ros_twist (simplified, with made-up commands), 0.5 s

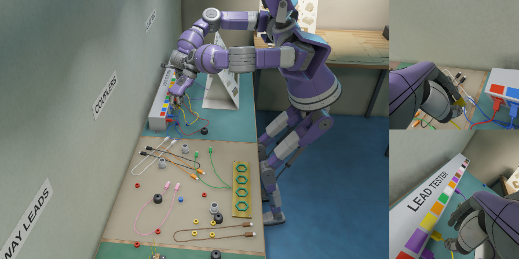R 543 -133 91, 0 0 -100, -17 -99 0, 22, tips 15 29 125, 24 66 125, 7 66 126, -10 41 66. L 565 166 158, 1 0 -100, -76 -65 -1, 8, tips 15 -35 124, 23 -58 125, 7 -57 125, -10 -43 56. Base. Camera 570 1410 966, -5 -79 -60, -100 7 -1

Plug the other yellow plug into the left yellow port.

right_twist: {linear: {x: -0.003, y: 0.002, z: 0.016}, angular: {x: 0.00, y: 0.00, z: 0.00}}
right_gripper: {position: 0.021}
right_thumb: {thumb_x: 0.000, thumb_y: 0.000, thumb_z: 0.000}
right_index: {index_x: 0.000, index_y: 0.000, index_z: 0.000}
right_middle: {middle_x: -0.001, middle_y: -0.002, middle_z: 0.000}
right_ring: {ring_x: 0.000, ring_y: 0.000, ring_z: 0.000}
left_twist: {linear: {x: 0.000, y: 0.000, z: 0.000}, angular: {x: 0.00, y: 0.00, z: 0.00}}
left_gripper: {position: 0.000}
left_thumb: {thumb_x: 0.000, thumb_y: 0.000, thumb_z: 0.000}
left_index: {index_x: 0.000, index_y: 0.000, index_z: 0.000}
left_middle: {middle_x: 0.000, middle_y: 0.000, middle_z: 0.000}
left_ring: {ring_x: 0.000, ring_y: 0.000, ring_z: 0.000}
cmd_vel: {linear: {x: 0.000, y: 0.000}, angular: {z: 0.000}}
